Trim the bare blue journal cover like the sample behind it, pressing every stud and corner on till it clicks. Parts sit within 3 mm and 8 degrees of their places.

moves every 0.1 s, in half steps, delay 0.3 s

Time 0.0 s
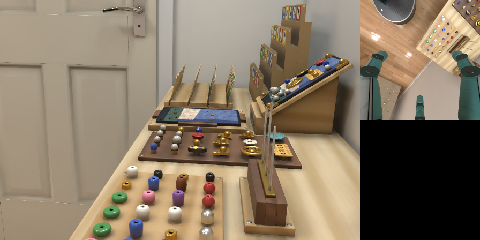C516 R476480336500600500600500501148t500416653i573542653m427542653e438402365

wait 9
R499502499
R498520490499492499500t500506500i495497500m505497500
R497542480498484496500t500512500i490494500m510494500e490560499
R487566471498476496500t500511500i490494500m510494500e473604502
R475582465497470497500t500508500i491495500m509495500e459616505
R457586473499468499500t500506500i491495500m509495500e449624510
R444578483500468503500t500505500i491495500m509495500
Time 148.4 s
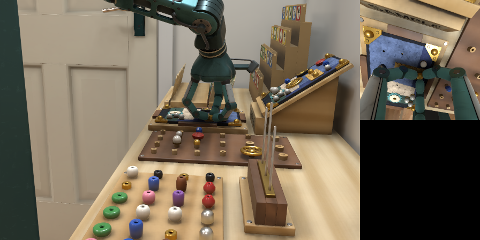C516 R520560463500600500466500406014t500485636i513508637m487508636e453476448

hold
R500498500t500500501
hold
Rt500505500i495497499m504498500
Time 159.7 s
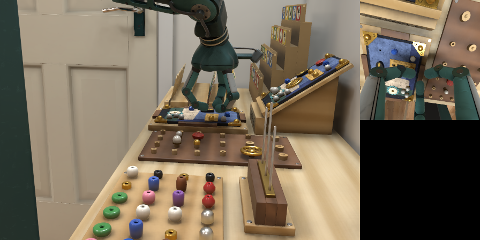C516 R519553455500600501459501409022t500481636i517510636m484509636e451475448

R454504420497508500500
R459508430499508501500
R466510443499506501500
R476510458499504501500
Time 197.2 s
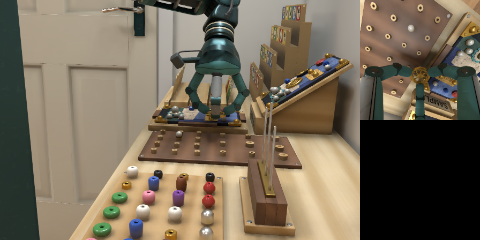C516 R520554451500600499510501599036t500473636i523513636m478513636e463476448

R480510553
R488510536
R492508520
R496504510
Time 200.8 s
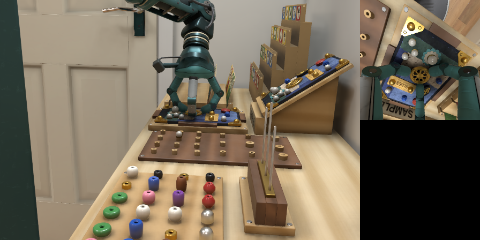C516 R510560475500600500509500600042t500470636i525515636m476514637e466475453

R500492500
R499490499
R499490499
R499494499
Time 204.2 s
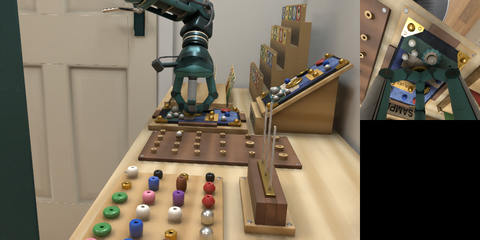C516 R510560475501600500509500600000t500493635i507504635m494504635e466475453

Rt500523478
R498518496
R500502497
R500484494499502501500m531482462
R498472479499508501500t500516484i476486473m524486473
R492468456500514500500t500501495i494496491m506496491
R486476425499520499500t500489500i509505499m491505499
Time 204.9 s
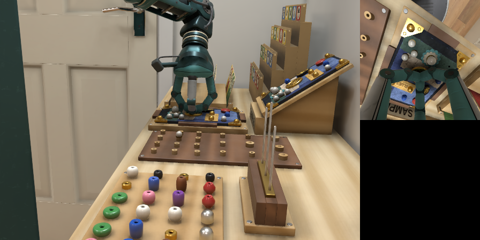C516 R510560475500600500509500600000t500494635i506503636m494503636e466475453

R481484401499524499500t500488501i511506500m489506500
R481492393500524500500m490506502
R479500394500522500500m495503502
R482506408499520499500i501501501
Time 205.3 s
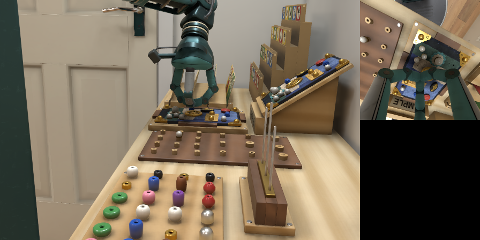C516 R508554466500600500519500598000t500491634i507504635m493504634e460476448

R486510425499518499500
R490510446497514500500
R493512463497510500500t500501500m501499500
R500510480
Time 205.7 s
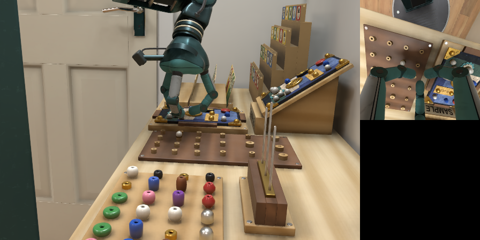C516 R504553444500600501535499594021t500481636i516509636m484509636e449475445

R500506492i499500500
R500502497
hold
hold
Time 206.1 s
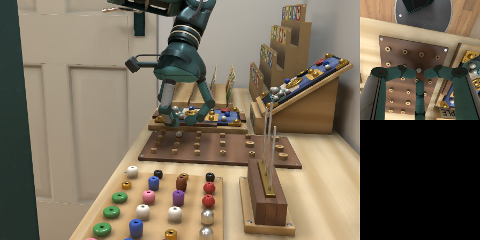C516 R502556435500600500542500591020t500482636i516509637m485509637e448475446

hold
hold
R500512500
R500522500
R500524500
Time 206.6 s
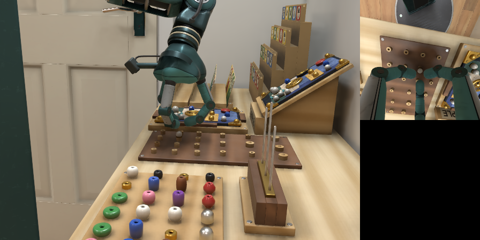C516 R502556435500600500542500591019t500482636i515509637m485509636e448475446

R500520500
R500516500
R500510500
R500504500
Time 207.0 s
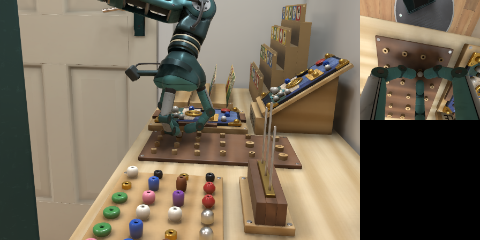C516 R502560435500600500542500591019t500482636i515509637m485509636e450475447

hold
Rt500502500i497499500m502499500
Rt500505500i496497500m504498500
Ri495497500m504498500
Rt500504500i495497500m504497500
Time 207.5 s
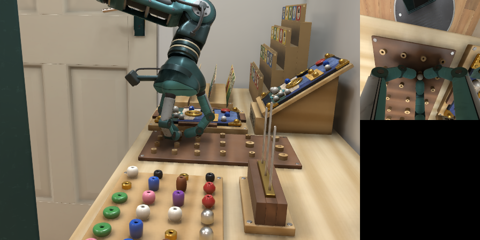C516 R502562435500600500542500591019t500482636i515509637m485509636e451475447

Rt500504500i495497500m504497500
Rt500500499i499499499m501499499
Rt500501498i496498496m503498497
Rt500502498m504498496
hold
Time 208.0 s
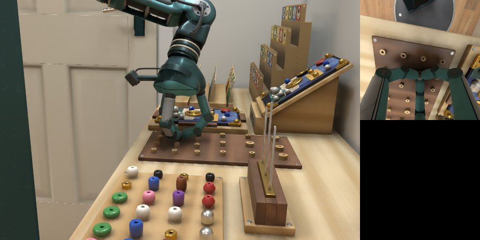C516 R502562435500600500542500591008t500488637i510506638m489506637e450475447

hold
R500494500
R500490500
R500486500
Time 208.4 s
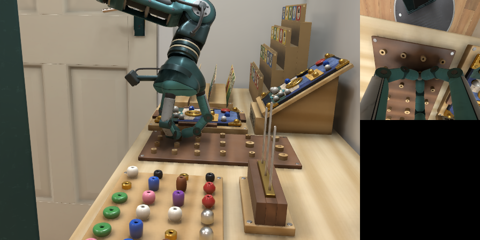C516 R502562435500600500542500591008t500488636i510506636m489506636e450475447

R500482503t500501499i497498498m502499498
R497476514501486501500
R497470533501470501500
R494470564500452500500t500501500
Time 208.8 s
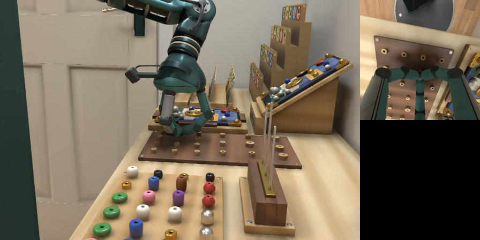C516 R502560435500600500542500591008t500488636i510506636m489506636e450475447

R494474594500440500500
R493482615500438500500t500501499m503498498
R493492623501440499500t500502499i496498497
R493502626503440500500m504498498
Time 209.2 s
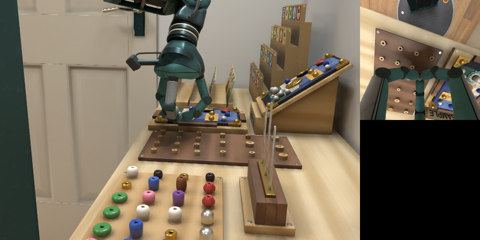C516 R502554443500600500523500597008t500487636i510506636m489506636e446475444

R493510623503440503500
R492516601501444501500
R495518575501454501500
R497518550501468501500
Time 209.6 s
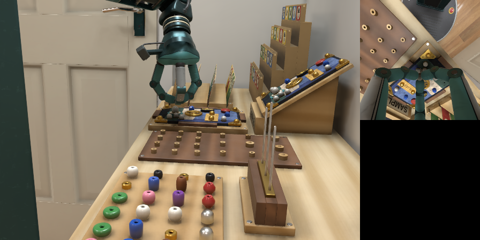C516 R500552468501600499478501597008t500488636i510506636m489506636e452475440

R498516531503480500500
R499512516
R500508508
hold
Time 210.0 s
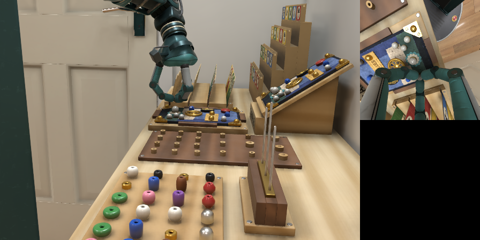C516 R499555485500600499446501584008t500488636i510506636m489506636e459476446

hold
hold
hold
hold
